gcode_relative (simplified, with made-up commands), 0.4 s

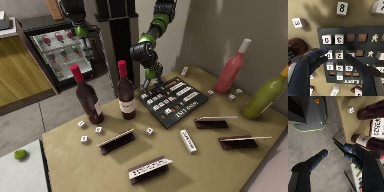R 110 -221 1046, 33 -1 -95, 95 0 33, 37, tips 0 -28 146, 12 26 146, -12 26 146. L 336 31 901, 7 -9 -99, -9 99 -9, 36, tips 0 27 145, 12 -26 146, -12 -26 146. Base. Camera 794 -213 1389, -64 28 -72, 40 92 -1

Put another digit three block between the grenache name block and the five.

T1 G91 G1 X-0.4 Y0.2 Z0.1 A0.0 B0.0 C0.0 S37.5
T2 G91 G1 X-33.1 Y-83.5 Z-20.2 A2.5 B-3.1 C6.4 S36.2
